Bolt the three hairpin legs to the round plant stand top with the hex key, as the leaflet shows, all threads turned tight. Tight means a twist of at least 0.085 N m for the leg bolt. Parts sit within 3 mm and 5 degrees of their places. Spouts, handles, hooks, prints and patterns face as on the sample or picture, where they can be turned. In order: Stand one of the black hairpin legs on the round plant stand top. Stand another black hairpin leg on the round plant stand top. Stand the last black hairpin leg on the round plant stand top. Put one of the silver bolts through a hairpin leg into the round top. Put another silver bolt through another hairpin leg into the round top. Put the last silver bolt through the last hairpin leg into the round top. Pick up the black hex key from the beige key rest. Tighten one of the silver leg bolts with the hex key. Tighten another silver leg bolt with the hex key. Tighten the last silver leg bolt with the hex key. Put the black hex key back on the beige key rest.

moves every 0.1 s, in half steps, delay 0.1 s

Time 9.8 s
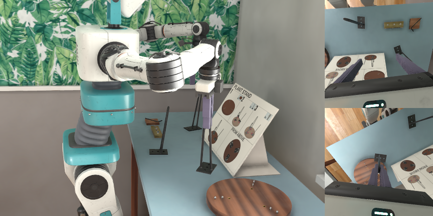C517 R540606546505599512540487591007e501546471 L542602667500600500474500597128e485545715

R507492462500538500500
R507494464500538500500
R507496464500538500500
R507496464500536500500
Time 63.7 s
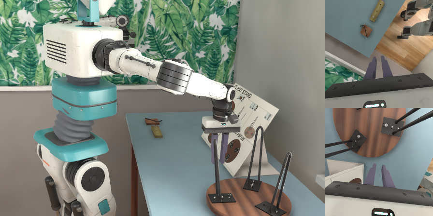C517 R552646564500600506402501481021e509555503 L450600735500600500437500422018e376546735

R448500595502478502500
R452500597502480502500e557492557 Le500500498
R456500597500480500500e561488569
R458498597500480500500e560488577
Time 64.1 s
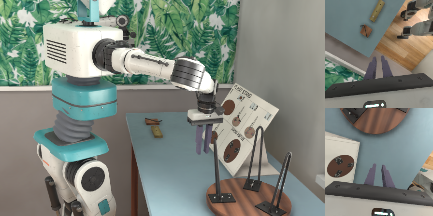C517 R540646585498600506406500465021e520554513 L450600735500600500437500422018e376546735

R454500597502480502500e556494585
R458500599502482502500e552494593
R460500599500482500500e548498599
R462500599500480500500e538500601
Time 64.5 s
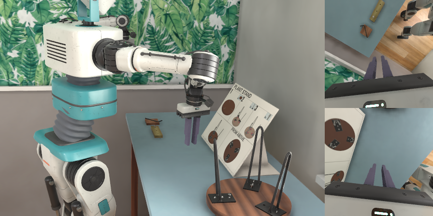C517 R531646606497600506412500452021e533552532 L450600735500600500437500422018e376546735

R460500599502480500500e528500607
R462500599502482500500e520502608
R462500599502482500500e512502604
R462502601502480502500e504504606
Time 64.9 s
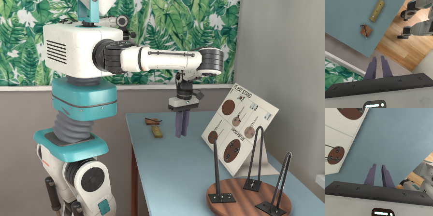C517 R523646625497600505419500441021e540552556 L450600735500600500437500422018e376546735

R462502601502480502500
R462502599502480500500
R464502599500480500500
R464502601500480500500
